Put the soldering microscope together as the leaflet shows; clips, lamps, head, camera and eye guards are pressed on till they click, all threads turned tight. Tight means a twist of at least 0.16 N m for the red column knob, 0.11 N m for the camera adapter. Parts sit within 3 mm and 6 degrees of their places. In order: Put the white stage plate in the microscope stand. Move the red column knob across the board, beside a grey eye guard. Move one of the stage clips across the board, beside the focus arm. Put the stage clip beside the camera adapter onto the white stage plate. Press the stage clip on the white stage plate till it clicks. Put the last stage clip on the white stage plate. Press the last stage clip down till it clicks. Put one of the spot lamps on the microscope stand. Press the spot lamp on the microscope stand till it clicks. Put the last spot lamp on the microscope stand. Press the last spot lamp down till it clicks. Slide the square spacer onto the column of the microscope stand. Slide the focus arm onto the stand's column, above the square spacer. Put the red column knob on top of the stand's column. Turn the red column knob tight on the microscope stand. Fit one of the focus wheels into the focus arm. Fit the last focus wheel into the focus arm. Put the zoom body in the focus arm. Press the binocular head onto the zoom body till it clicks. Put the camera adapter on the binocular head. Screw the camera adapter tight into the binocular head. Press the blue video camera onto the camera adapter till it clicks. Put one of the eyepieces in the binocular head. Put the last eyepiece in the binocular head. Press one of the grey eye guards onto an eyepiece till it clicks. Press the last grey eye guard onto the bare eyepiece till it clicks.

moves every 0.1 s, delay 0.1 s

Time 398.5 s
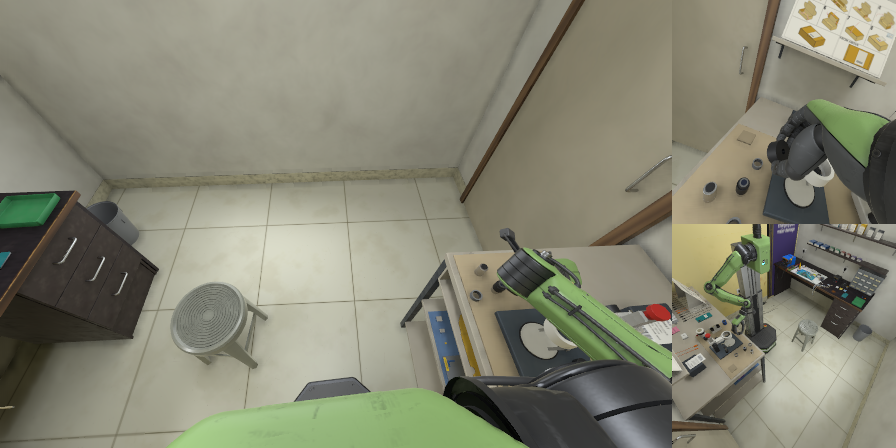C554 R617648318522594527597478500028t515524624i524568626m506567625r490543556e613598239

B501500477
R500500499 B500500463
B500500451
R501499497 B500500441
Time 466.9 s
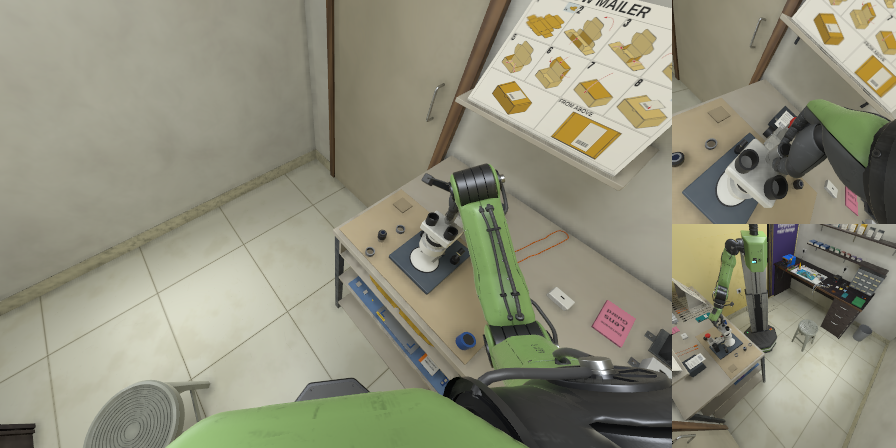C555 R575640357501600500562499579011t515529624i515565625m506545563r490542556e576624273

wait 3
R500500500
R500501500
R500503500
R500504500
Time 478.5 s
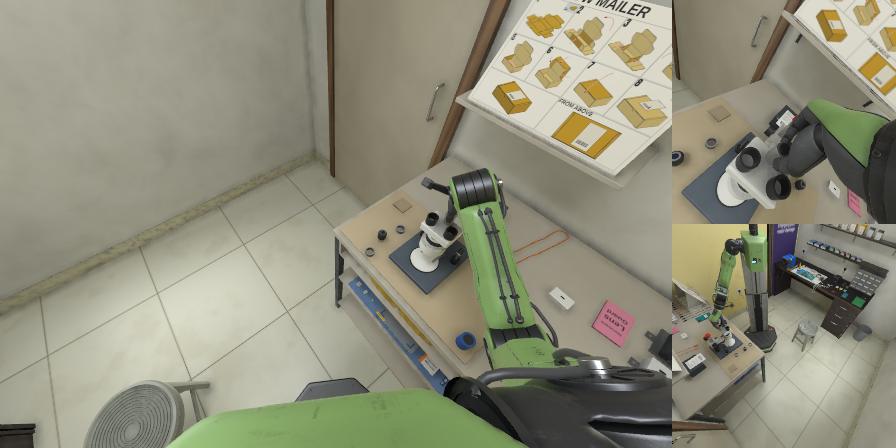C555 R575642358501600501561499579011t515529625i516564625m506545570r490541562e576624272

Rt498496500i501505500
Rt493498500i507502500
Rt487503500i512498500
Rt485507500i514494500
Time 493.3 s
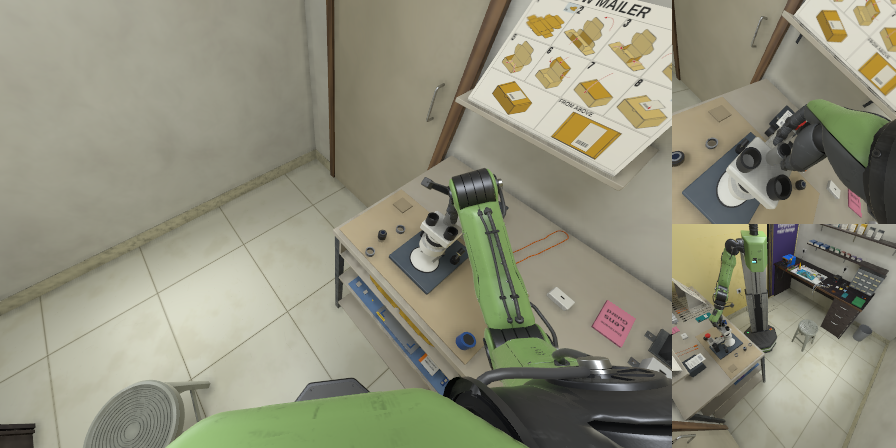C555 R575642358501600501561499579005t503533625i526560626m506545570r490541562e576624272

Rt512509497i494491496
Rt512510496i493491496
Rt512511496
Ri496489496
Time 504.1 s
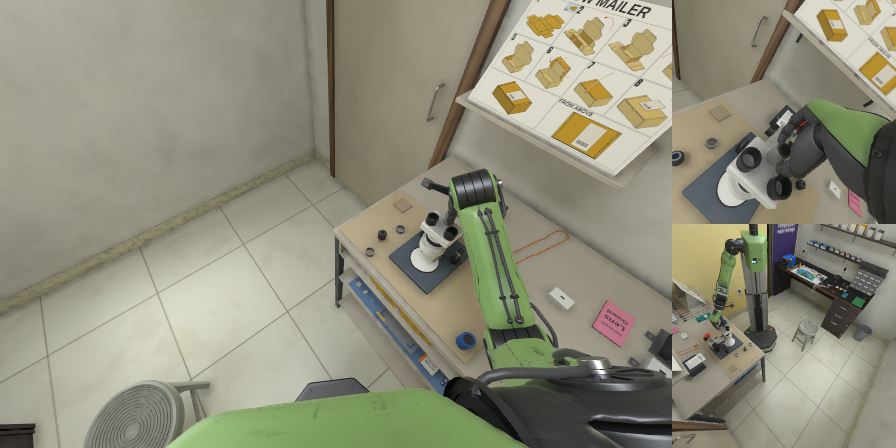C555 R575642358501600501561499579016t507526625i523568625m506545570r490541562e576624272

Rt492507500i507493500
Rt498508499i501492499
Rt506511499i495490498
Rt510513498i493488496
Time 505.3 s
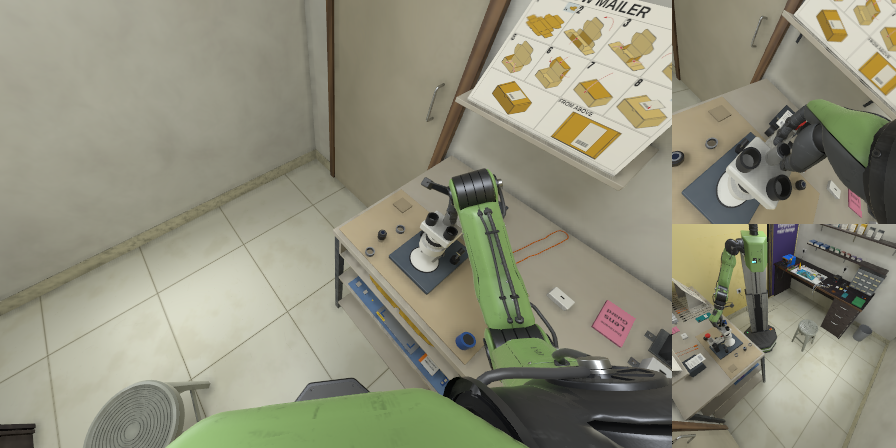C555 R575642358501600501561499579005t504533625i527560626m506545570r490541562e576624272

Ri496491496
Rt506511498i496490496
Rt502505499i499495498
Rt497499499i503502499
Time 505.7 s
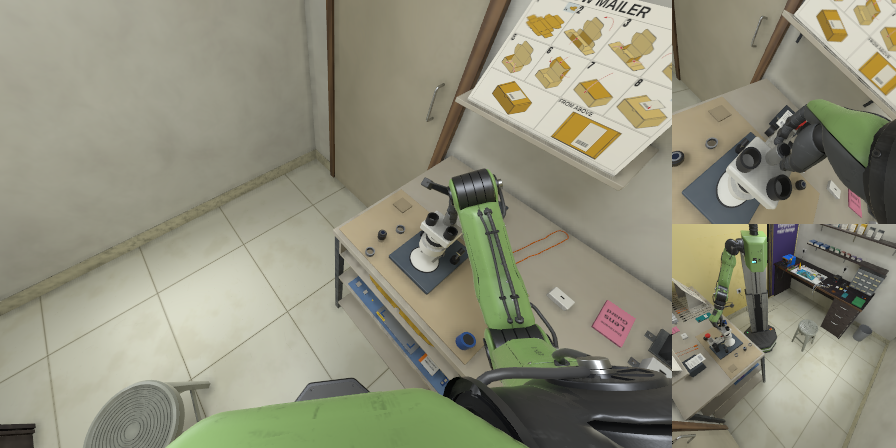C555 R575642358501600501561499579005t503533625i526561626m506545570r490541562e576624272

Rt497497500i504503500
Rt500495500i500505500
Rt506493500i493506500
Rt512494500i488506500
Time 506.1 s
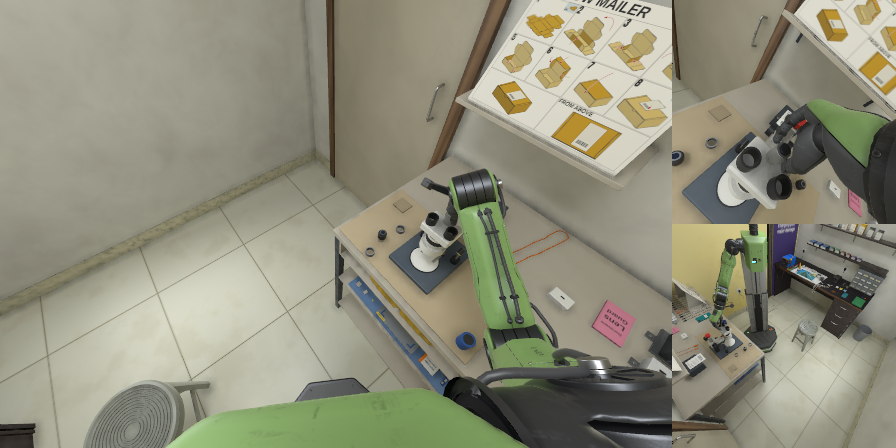C555 R575643358501600500561499579012t503529624i527565625m506545570r490541562e576625272

Rt512495500i488504500
R500500500t499501500i501500500m500500501
Rt502499500i497501500m500499504r500499503
Rt503499500r500499504
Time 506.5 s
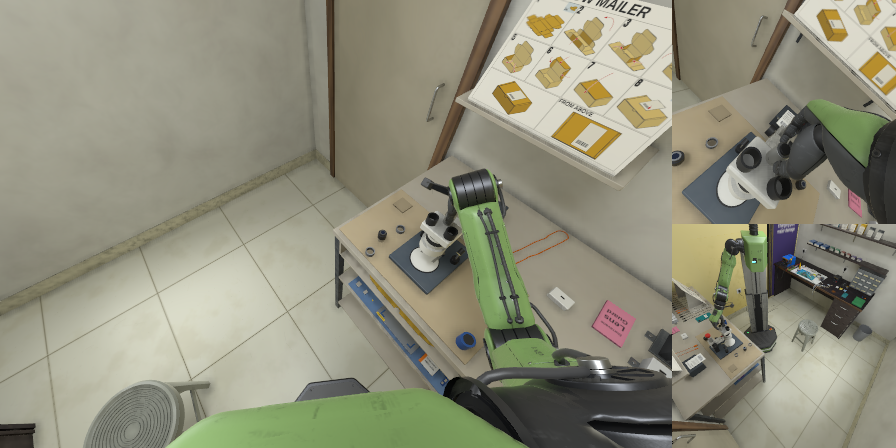C555 R575643358501600501561499579017t510525624i520569625m506545570r490541562e576625272

Rt506506500i495500500m500499504
Rt503506500i498496500
Rm500500501
Rt500499500i500495500
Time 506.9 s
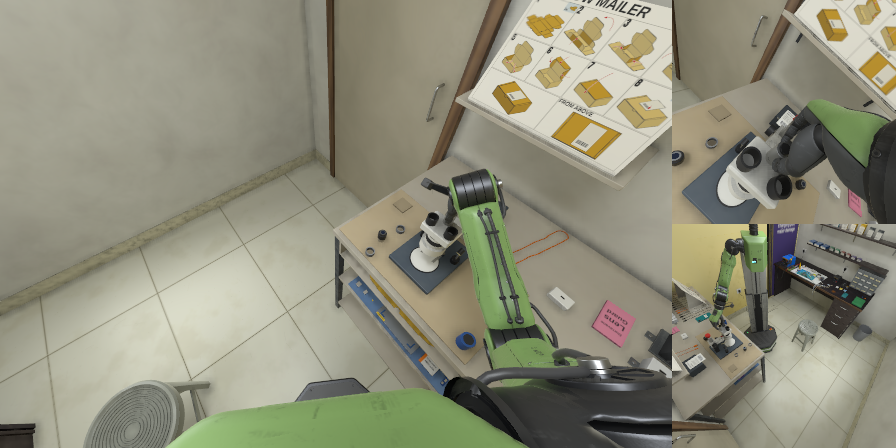C555 R575643358501600501561499579012t515528625i515567626m506543574r490540566e576625272

Ri500494500
Rt500505499i500496499m500500499
Rt501511497i501493497m500500497r500500498
Rt502516496i502490497r500500497
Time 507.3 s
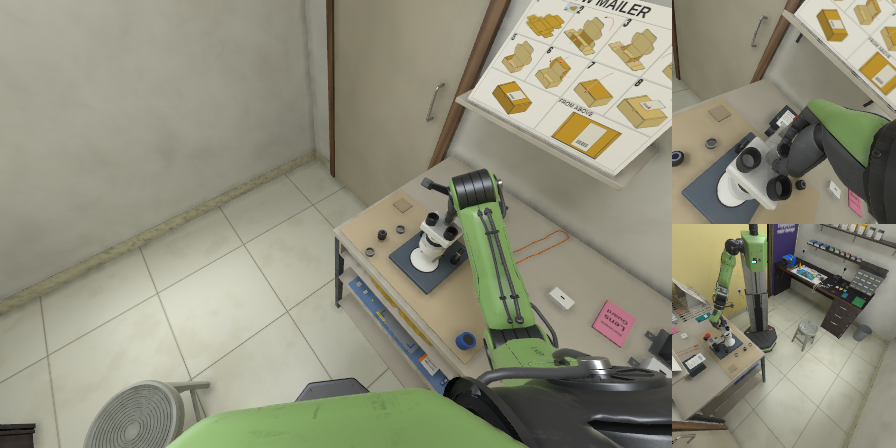C555 R575643358501600501561499579012t515527625i515565626m506544574r490540566e576624271

Rt501514496m500500497
Rm500500497r500500497
Rt501512497i501489497m500500497r500500497
Rm500500497
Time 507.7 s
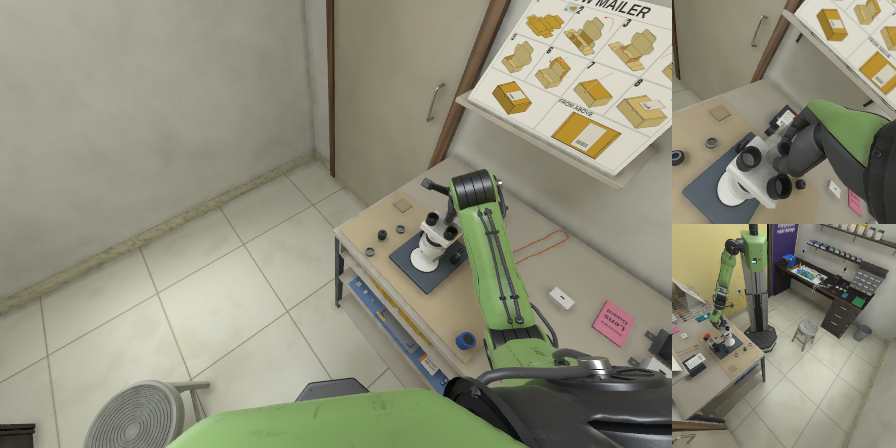C555 R575643358501600501561499579010t515529624i516565625m507544570r490540562e576625271

Rm500500497r500500497
hold
Rm500500497r500501497
hold
Rm500500497r500501498
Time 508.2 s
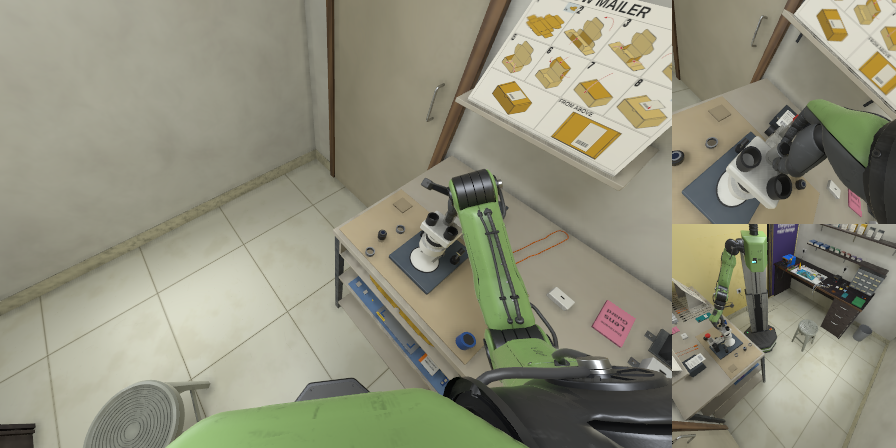C555 R575643358501600501561499579010t515529624i515565625m507544565r490541557e576625271

hold
hold
Rm500501499r500501499
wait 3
Rt501507498i501493498m500500501r500500501
Rt500496500i500504500m500500502r500499502
Rt498495500i501505500m500499503r500499503
Rt493497500i506503500m500500503
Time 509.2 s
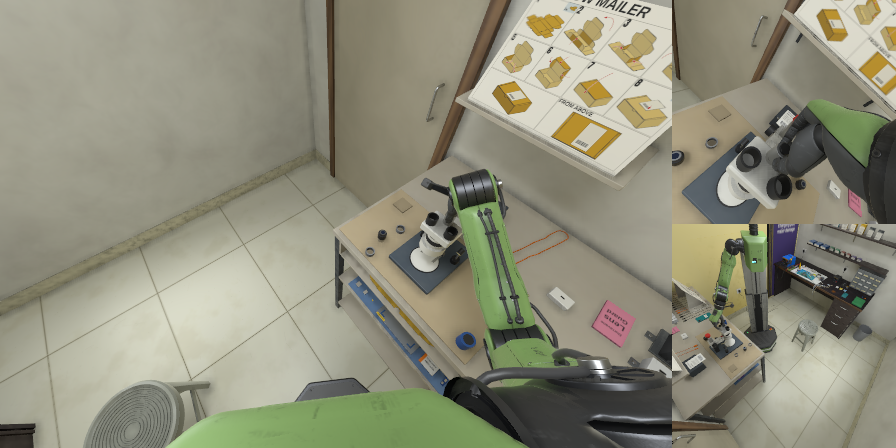C555 R575643358501600501561499579014t515527624i515566625m507545564r490542557e576625271

Rt488502500i512499500m500500503r500500502
Rt485506500i514494500r500500502
Rt489508500i510492500
Rt497510500i503491499m500500501
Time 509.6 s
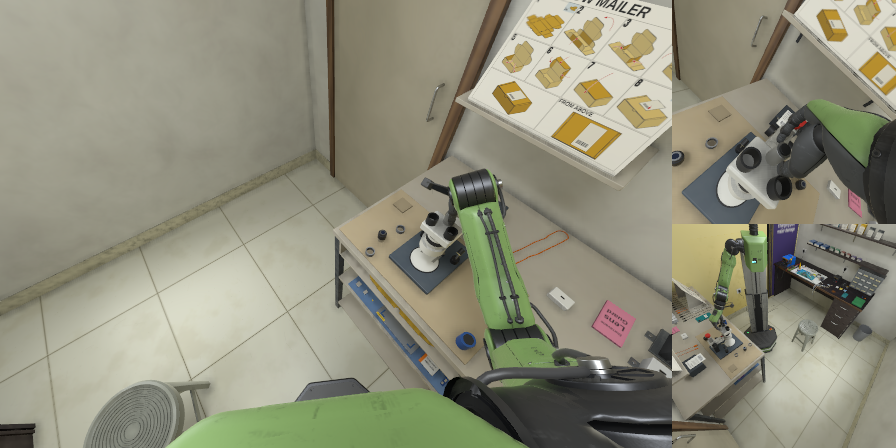C555 R575643358501600501561499579012t501528625i529565625m507544567r490542560e576624272

Rt506512499i496489498r500500501
Rt510513499i493487497m500500501
Rt511507500i494491498m500500501
Rt510505499i495492497
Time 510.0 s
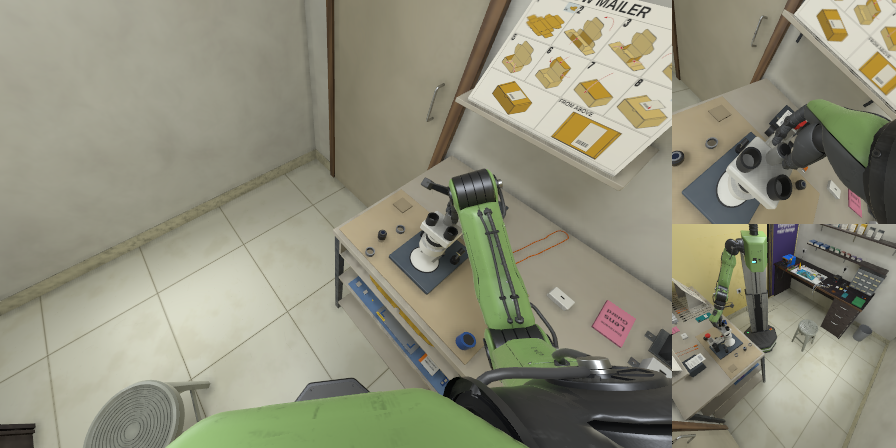C555 R575643358501600501561499579000t501537624i528558625m507544568r490541561e576624271

Rt511506499i495492497r500500501
Rt511507498i494492496m500500501
Rt512508498i494492496
Rt512509497i494491496
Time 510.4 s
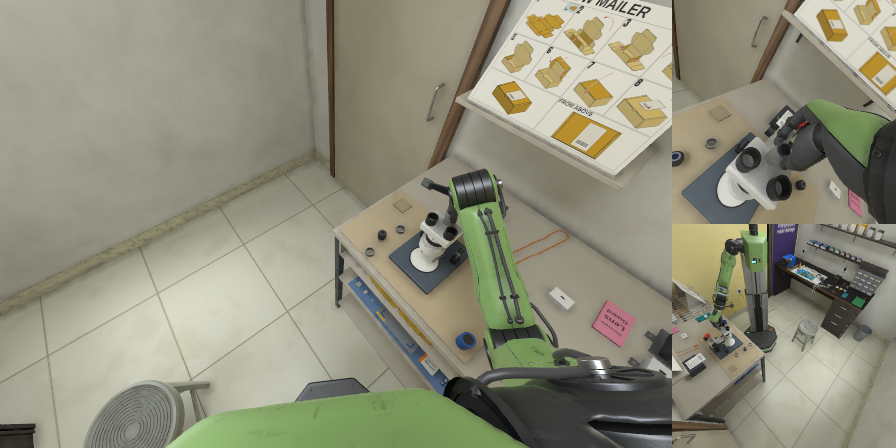C555 R575643358501600501561499579005t505533625i524561626m507544569r490541562e576624271

Rt512510496i495490496
Rt511511496i495489496
Rt510513496
Rt504499500i497501500
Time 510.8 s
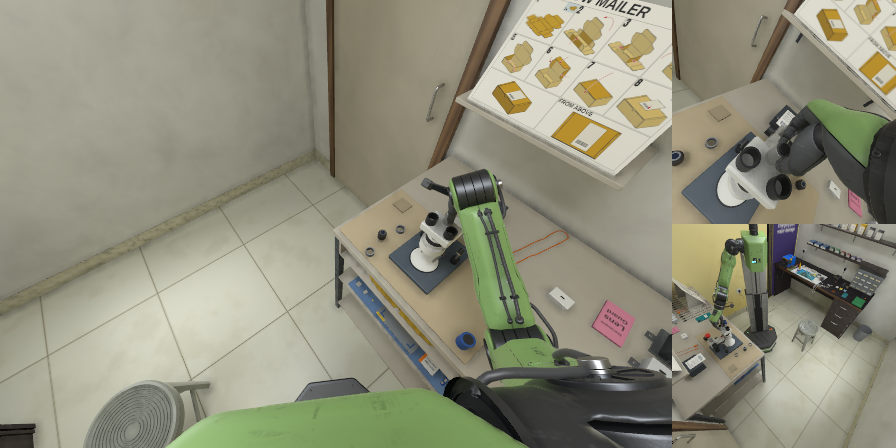C555 R575643358501600501561499579010t512529625i517564625m507544570r490541562e576625271

Rt502497500i500505500
Rt500496500i500505500
Rt496497500i504503500
Rt490500500i509500500
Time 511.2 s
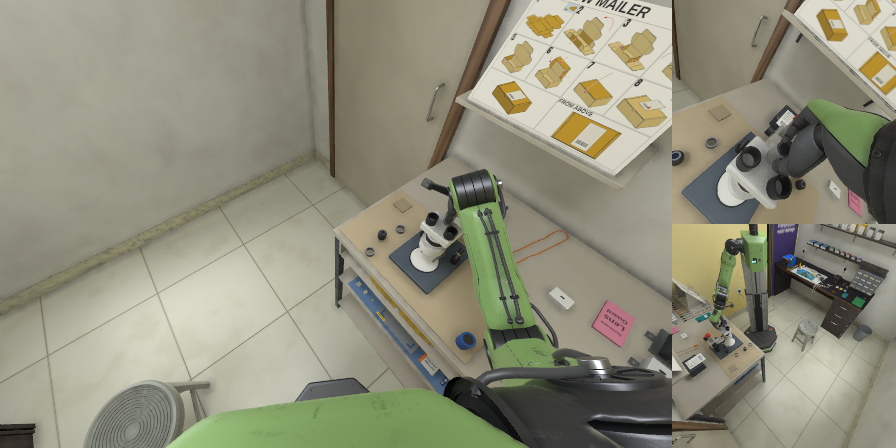C555 R575643358501600501561499579015t515526625i515568625m507544570r490541562e576625272

Rt486505500i514495500
Rt487508500i513493500
Rt494509500i507492500
Rt503511499i499490498
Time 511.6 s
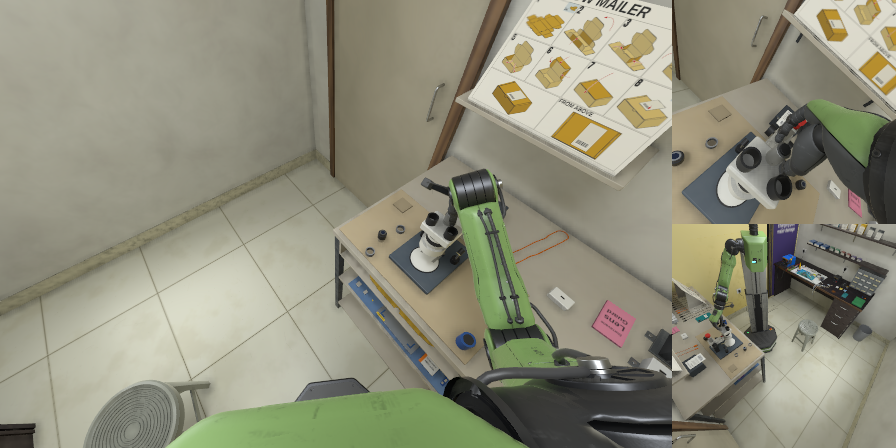C555 R575643358501600501561499579011t501528625i529565625m507544570r490542562e576625272

Rt509513499i493487497
Rt511508499
Rt510507499
Rt511507499i495492497
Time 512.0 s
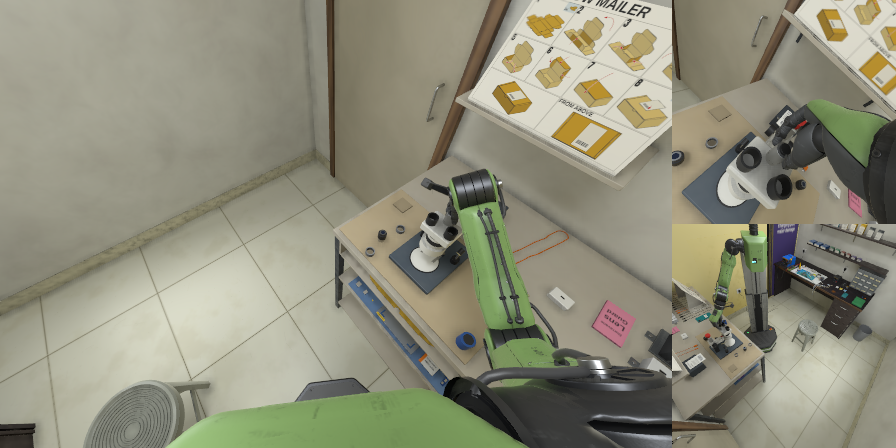C555 R575643358501600501561499579002t502535625i528559625m507544570r490541562e576625271

Rt511507498i494492496
Rt512508498i493492496
Rt512509497i493491496
Rt512511497i494491497
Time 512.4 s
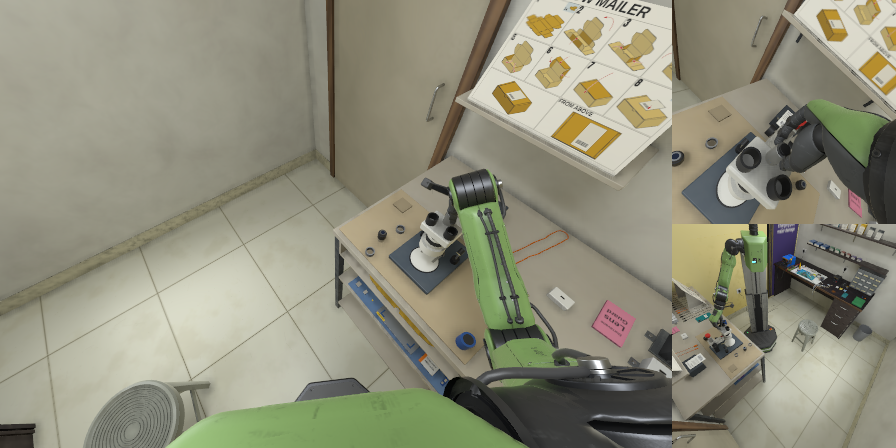C555 R575643358501600501561499579006t505532625i525561625m507544570r490542562e576625271

Rt512512496i495490496
Ri496489496
Rt504500500i496501500
Rt502498500i498503500
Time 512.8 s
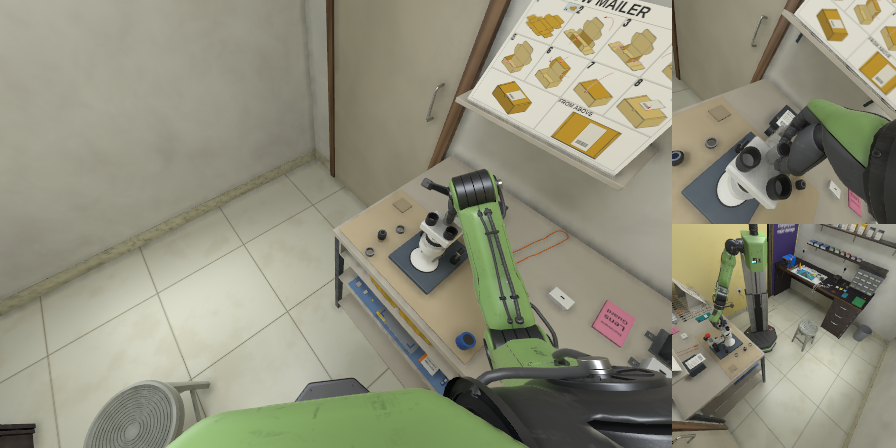C555 R575643358501600501561499579010t513529625i517564625m507544570r490541562e576625271

Rt501496499i500505500
Rt499497499i502504500
Rt493499500i508501500
Rt487503500i513497500
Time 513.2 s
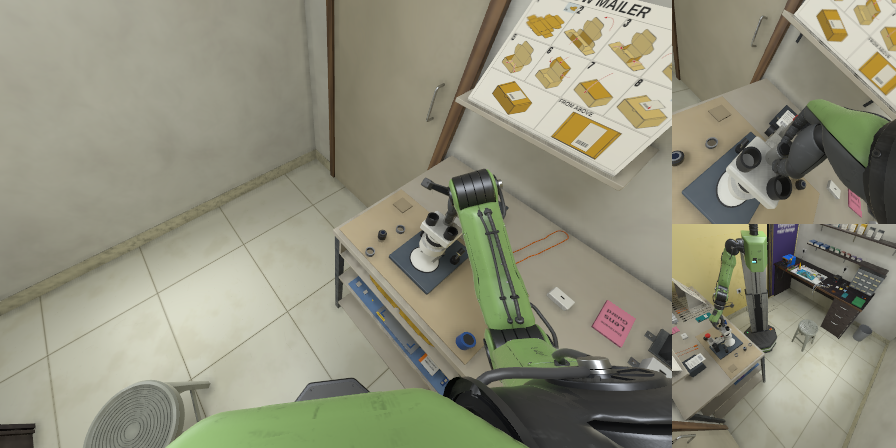C555 R575643358501600501561499579016t514526624i516569625m507544570r490541562e576625271

Rt485507500i514493500
Rt491508500i509492500
Rt499510500i501491499
Rt507512499i494488497
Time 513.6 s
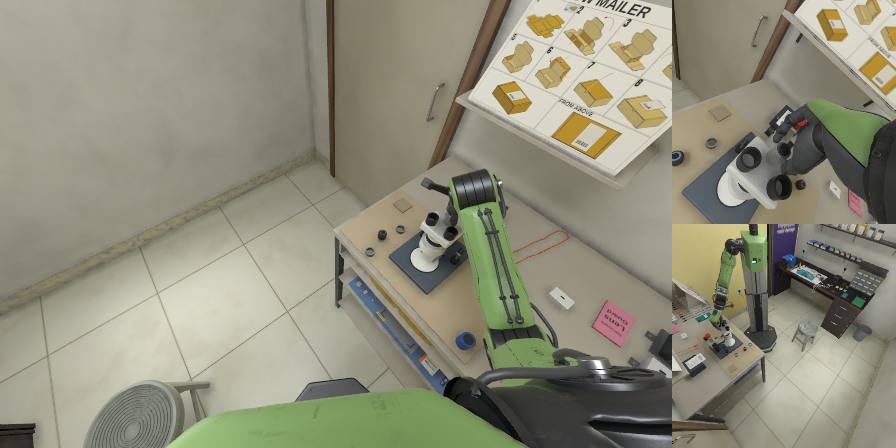C555 R575643358501600501561499579009t499530625i531563626m507544570r490541562e576624272

Rt510513498i493487496
Rt511508499i495491497
Rt511507499i495492497
Rt511507499i494492497
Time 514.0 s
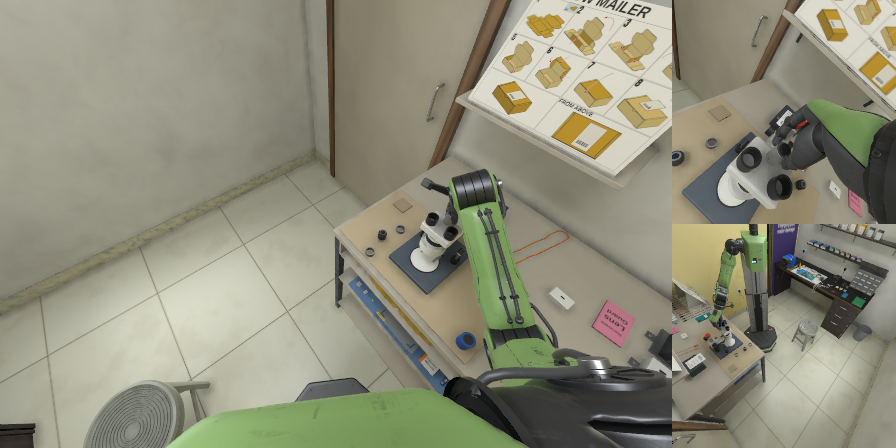C555 R575643358501600501561499579002t502535624i528559625m507544570r490542562e576625271

Rt512508498i494492496
Rt512509497i493491496
Rt513510497i494491496
Rt512510497i494490497
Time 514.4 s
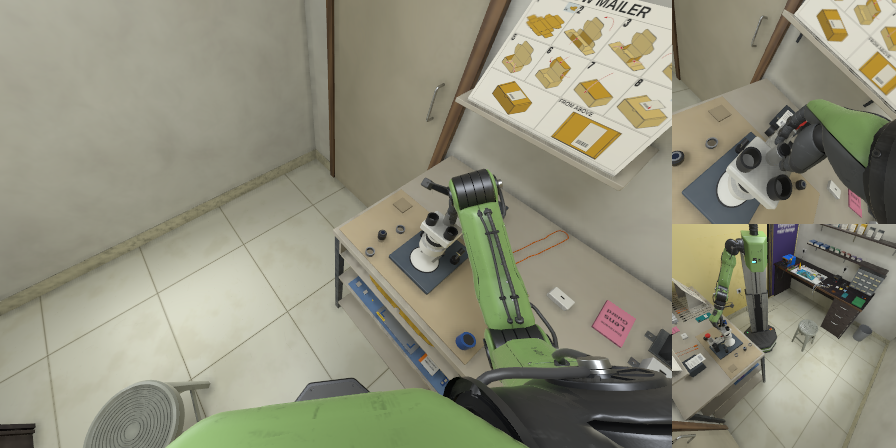C555 R575643358501600501561499579006t506532625i524562625m507544570r490542562e576625271

Rt511512496i496489496
Ri497489496
Rt503499500i497502500
Rt502496500i499505500
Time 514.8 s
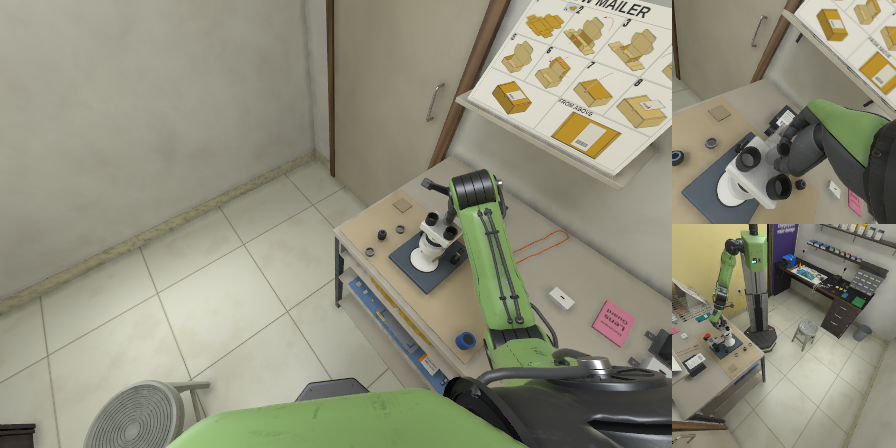C555 R575643358501600501561499579011t514529625i516564625m507544570r490541562e576625271

Rt500496500i500505500
Rt496498500i505503500
Rt489501500i511499500
Rt485506500i514494500
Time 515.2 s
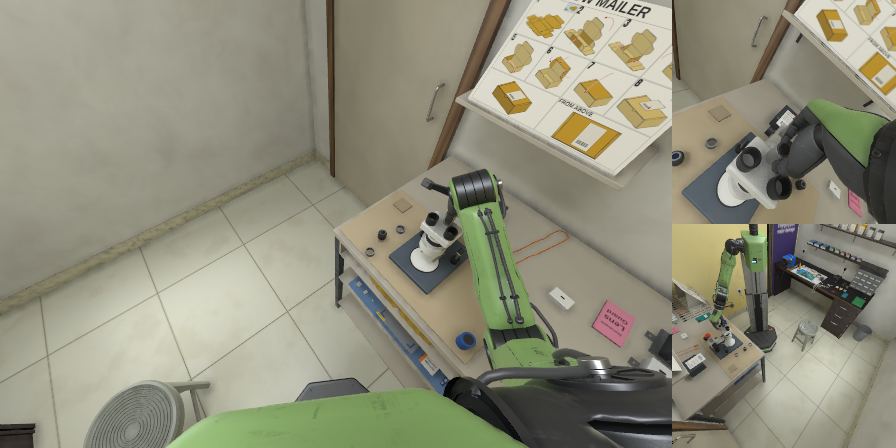C555 R575643358501600501561499579017t512525625i518569625m507544570r490542562e576624271

Rt487508500i512493500
Rt495509499i504492499
Rt505511499i497489498
Rt510513499i493487497
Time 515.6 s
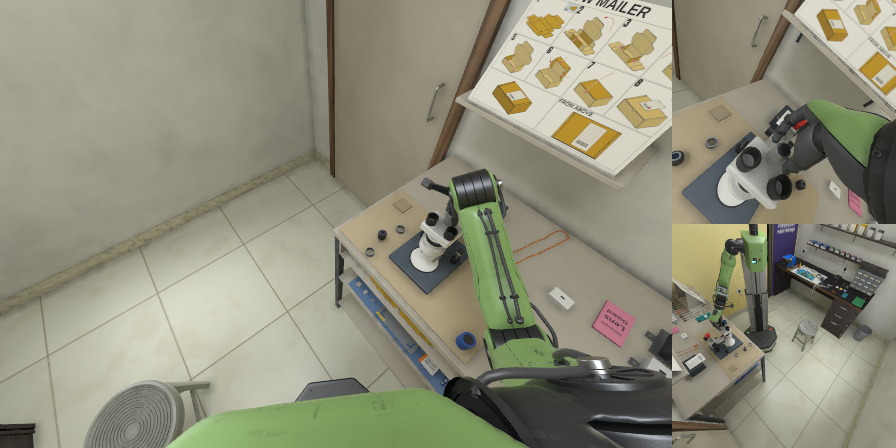C555 R575643358501600501561499579007t498532625i531562625m507544570r490541562e576625272

Rt511507500i494491498
hold
Rt511506499i495492497
Ri495492496
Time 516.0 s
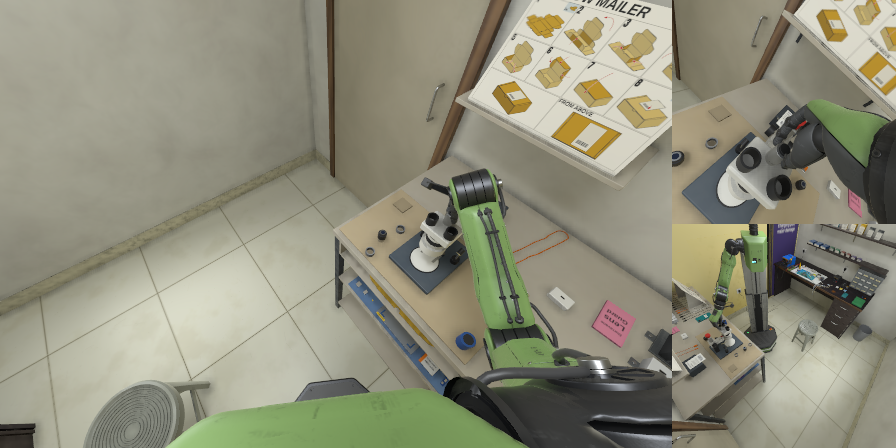C555 R575642358501600501561499579002t503535625i527560626m507544570r490541562e576624272

Rt512508497i494492496
Rt512509497i493491496
Rt513510496i494490496
Ri495489496
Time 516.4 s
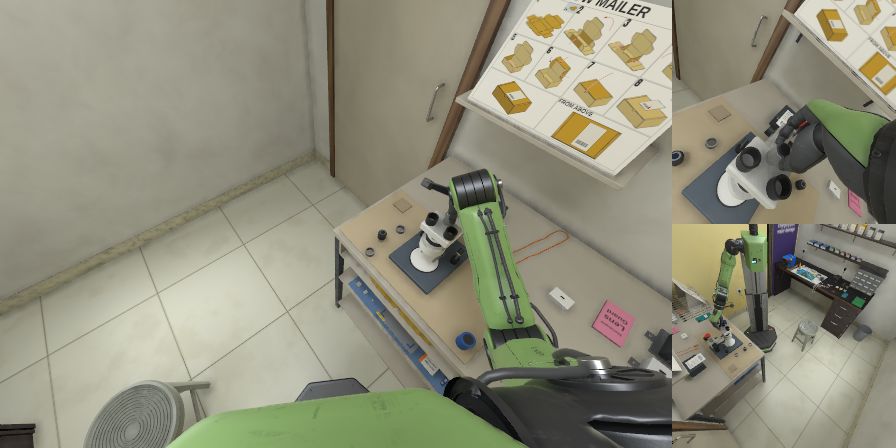C555 R575643358501600501561499579007t506532625i523563626m507544570r490541562e576624272

Rt510513496i497488496
Rt504499500i496501500
Rt502497500i498504500
Rt501496500i499505500
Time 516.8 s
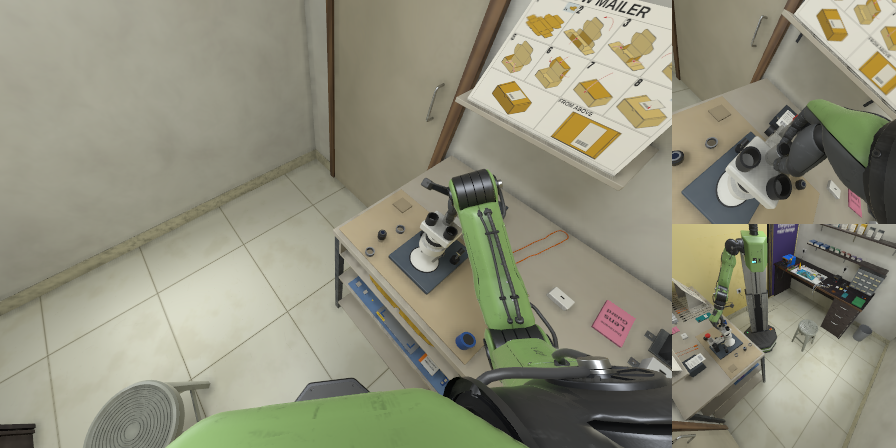C555 R575643358501600501561499579011t514529625i516565625m507544570r490541562e576625271

Rt498497500i503504500
Rt492500500i509501500
Rt486504500i513496500
Rt486507500i514493500
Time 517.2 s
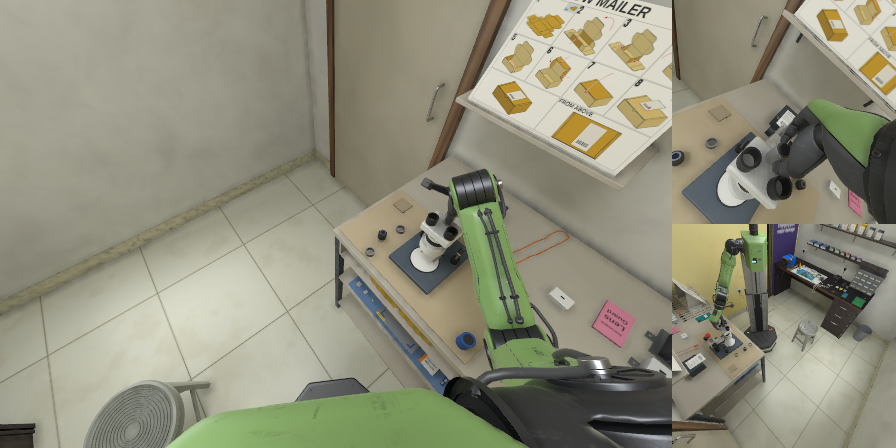C555 R575643358501600501561499579017t512525625i518569626m507544570r490541562e576625271

Rt492508500i508492500
Rt501511499i500490498
Rt509513499i494487497
Rt510513498i493487496
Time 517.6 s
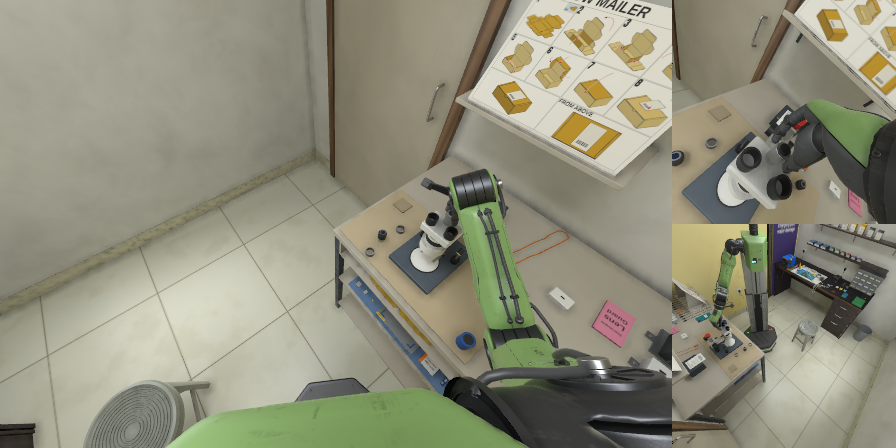C555 R575643358501600501561499579004t499533625i531560625m507544570r490541562e576625272

Rt510506500i494492498
Rt510506499
Rt511506499i494492497
Rt511507498i494492496
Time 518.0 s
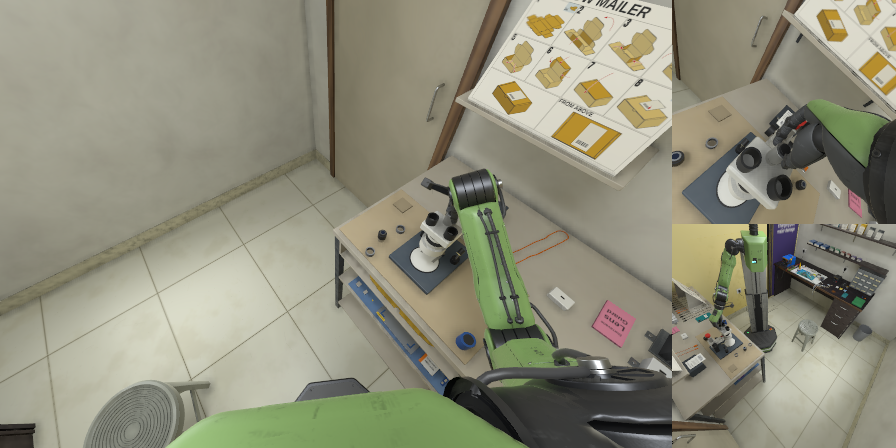C555 R575642358501600501561499579003t503535625i527560626m507544570r490541562e576625272

Rt512508497i494491496
Rt512510497i494491496
Rt512511496i495490496
Ri496489496
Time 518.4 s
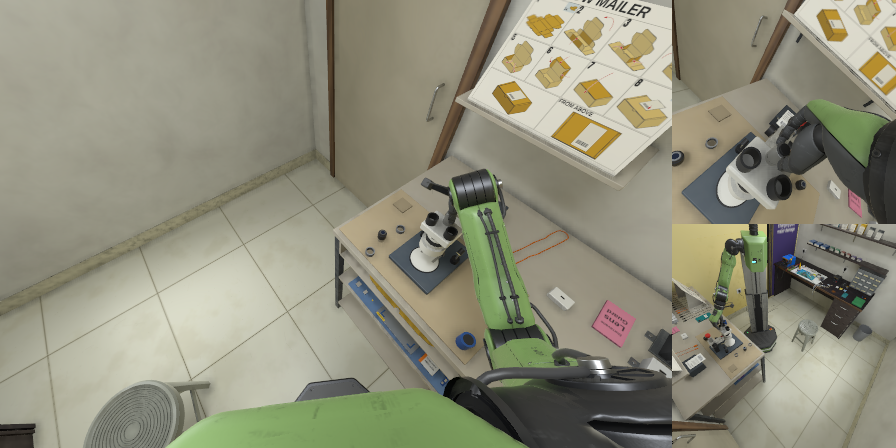C555 R575643358501600501561499579009t508530625i521563626m507544570r490541562e576625271

Rt509513496
Rt503498500i498502500
Rt501496500i499505500
Rt499496500i500505500
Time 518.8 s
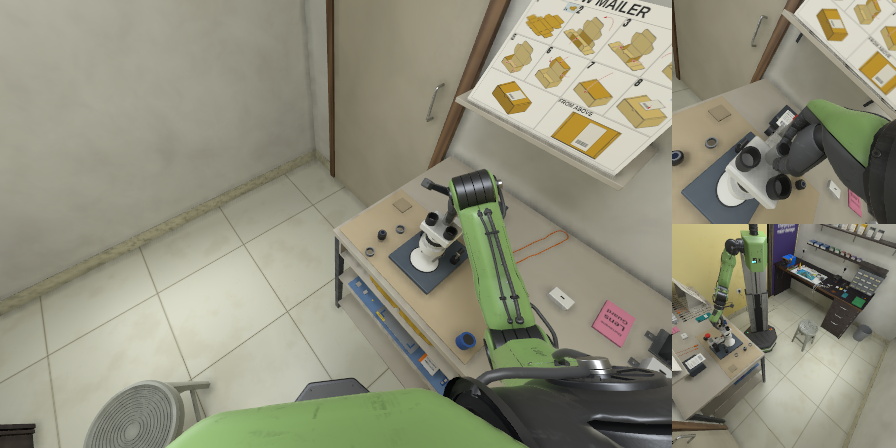C555 R575643358501600501561499579011t515528625i516564625m507544570r490541562e576625271

Rt494498500i506503500
Rt488502500i512498500
Rt485507500i514494500
Rt489509500i510492500
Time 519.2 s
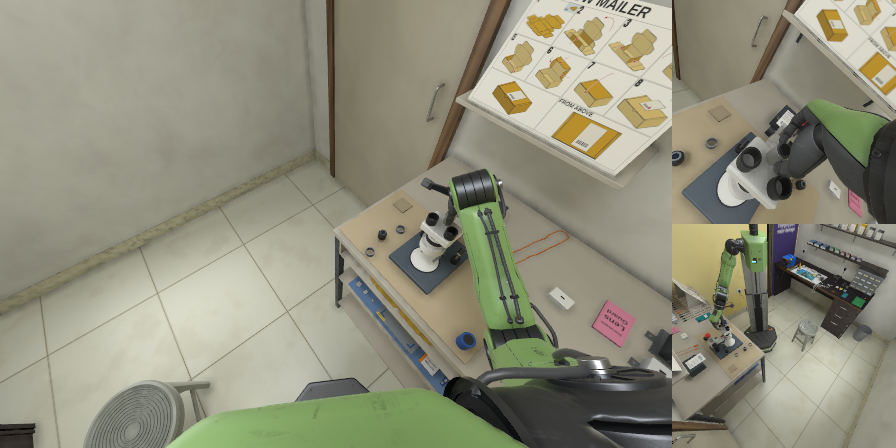C555 R575643358501600501561499579017t509525625i522569625m507544570r490541562e576625271

Rt498510499i503491499
Rt506512499i496489498
Rt510513498i493487496
Rt511507500i494491498
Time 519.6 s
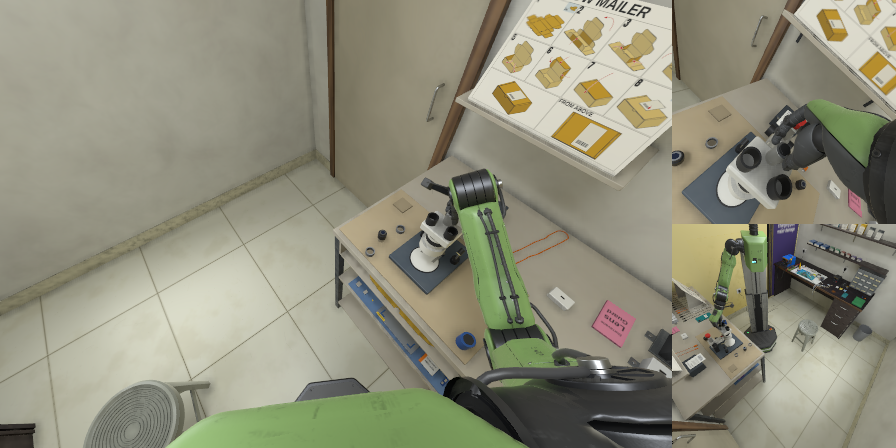C555 R575643358501600501561499579001t500535625i530559625m507544570r490541562e576625272

Rt511506499
Rt511507499i494492497
Rt512508498i494492496
Ri493491496
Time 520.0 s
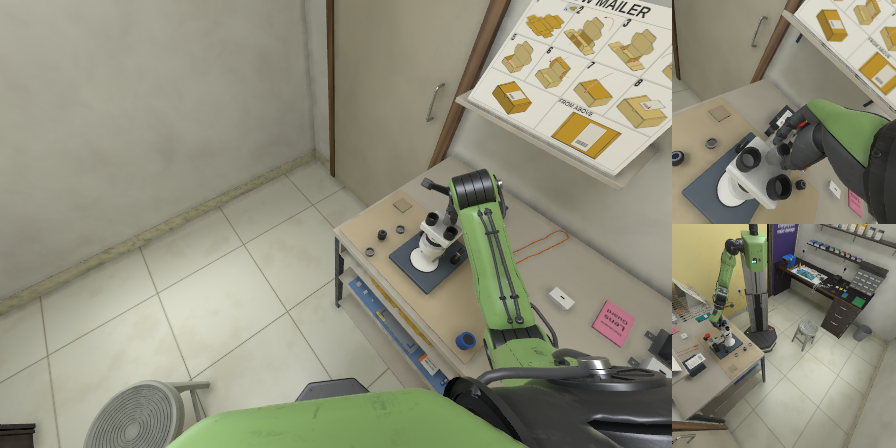C555 R575643358501600501561499579004t503533625i526560626m507544570r490541562e576625272

Rt513510497i494491496
Rt512511496i494490496
Rt512512496
Ri497488496
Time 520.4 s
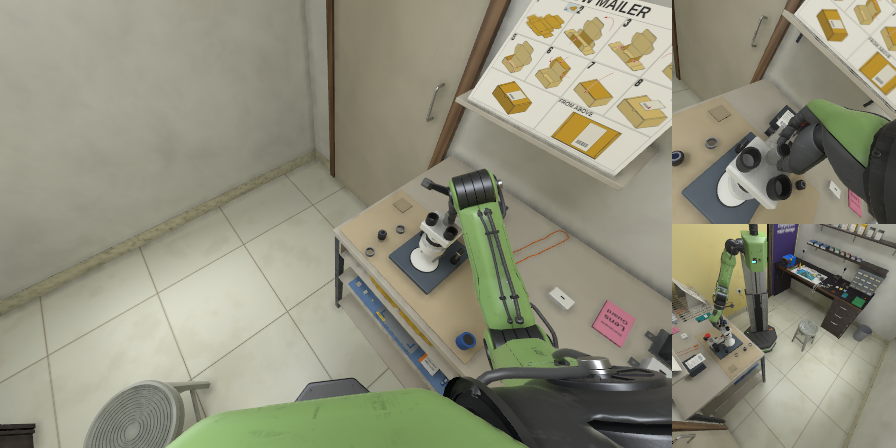C555 R575643358501600501561499579009t509530625i520563626m507544570r490541562e576625271

Rt504499500i497502500
Rt503496500i498505500
Rt502496500i499506500
Rt497497500i504503500
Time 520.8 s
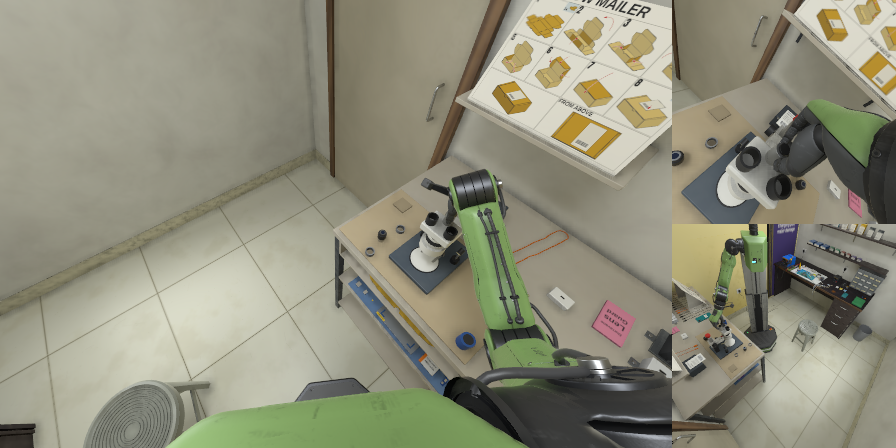C555 R575643358501600501561499579013t514527625i515566625m507544570r490541562e576625271

Rt490501500i510500500
Rt486505500i514495500
Rt487508500i513493500
Rt494509499i506492499
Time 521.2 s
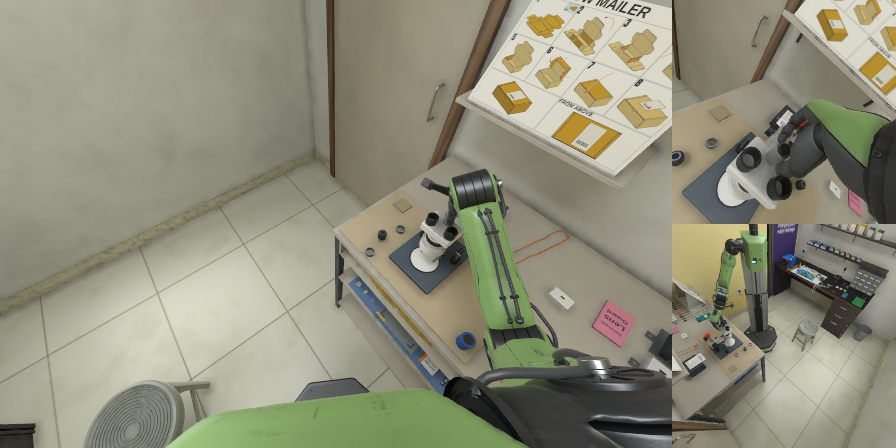C555 R575643358501600501561499579013t503527625i527567626m507544570r490541562e576625271

Rt503511499i499490498
Rt509513499i493487497
Rt511508500
hold
